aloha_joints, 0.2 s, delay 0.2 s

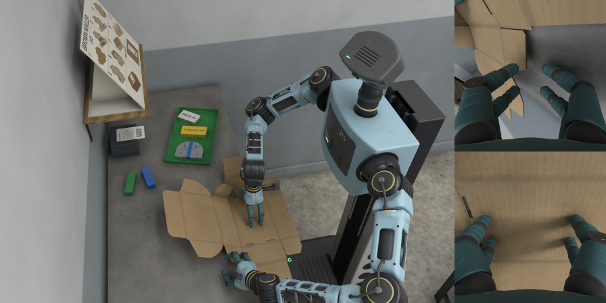R joints 48 25 -76 107 52 -95 -16, 369 -38 15, 0 0 -100, -2 100 0, 104, tips 19 -60 131, 19 60 131, -19 60 131, -19 -60 131. L joints 51 66 -82 97 131 -28 -114, 492 180 39, 34 -74 -59, 34 68 -65, 30, tips 19 23 131, 19 -23 131, -19 -23 131, -19 23 131. Torso joints 727. Base. Camera 624 830 1249, -13 -69 -72, -98 20 -1
[0.886, 1.144, -1.438, 1.691, 2.281, -0.486, -1.984, 0.27, 0.019, 0.023, 0.131, 0.019, -0.023, 0.131, -0.019, -0.023, 0.131, -0.019, 0.023, 0.131, 0.840, 0.437, -1.324, 1.866, 0.914, -1.658, -0.278, 0.93, 0.019, -0.060, 0.131, 0.019, 0.060, 0.131, -0.019, 0.060, 0.131, -0.019, -0.060, 0.131, 0.727, 0.000, 0.000, 0.000]

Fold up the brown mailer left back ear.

[0.949, 1.098, -1.516, 1.716, 2.213, -0.420, -1.887, 0.27, 0.019, 0.023, 0.131, 0.019, -0.023, 0.131, -0.019, -0.023, 0.131, -0.019, 0.023, 0.131, 0.836, 0.438, -1.327, 1.861, 0.911, -1.651, -0.281, 0.93, 0.019, -0.060, 0.131, 0.019, 0.060, 0.131, -0.019, 0.060, 0.131, -0.019, -0.059, 0.132, 0.726, 0.000, 0.000, 0.000]
